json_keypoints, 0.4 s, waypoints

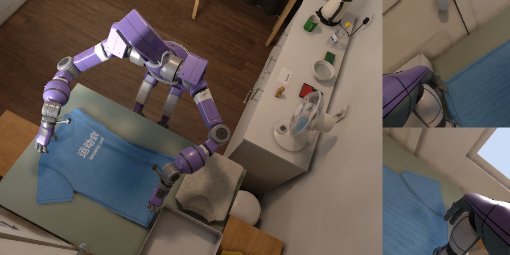R 623 -290 880, 2 0 -100, 100 0 2, 58, tips 15 10 125, 21 83 125, 4 83 125, -13 84 122. L 635 295 878, 1 -1 -100, -100 0 -1, 57, tips 15 -11 124, 21 -83 125, 4 -83 125, -13 -83 121. Base. Camera 916 343 2426, -42 -3 -91, -41 90 16
{"right": {"points": [621.3, -290.0, 1000.1, 584.6, -289.8, 879.4, 662.3, -289.6, 880.8], "thumb": [15.1, 10.4, 124.6], "index": [20.8, 83.1, 125.2], "middle": [3.8, 83.1, 125.4], "ring": [-12.7, 83.9, 121.6]}, "left": {"points": [633.2, 295.9, 997.5, 596.3, 295.4, 876.9, 673.6, 295.2, 878.1], "thumb": [14.6, -10.9, 124.3], "index": [21.2, -83.0, 125.1], "middle": [3.8, -83.3, 125.1], "ring": [-12.7, -83.3, 121.4]}, "base": [0.0, 0.0, 0.000]}

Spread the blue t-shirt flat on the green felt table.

{"right": {"points": [645.0, -286.0, 958.8, 608.9, -285.8, 837.8, 687.2, -285.7, 839.8], "thumb": [15.2, 10.4, 124.6], "index": [20.8, 83.5, 125.2], "middle": [3.7, 83.4, 125.4], "ring": [-12.6, 83.7, 121.6]}, "left": {"points": [659.6, 295.9, 955.8, 623.1, 295.6, 835.1, 700.9, 295.5, 836.6], "thumb": [14.7, -10.6, 124.3], "index": [21.2, -82.8, 125.1], "middle": [3.8, -83.0, 125.1], "ring": [-12.7, -83.4, 121.5]}, "base": [-0.1, 0.0, 0.000]}
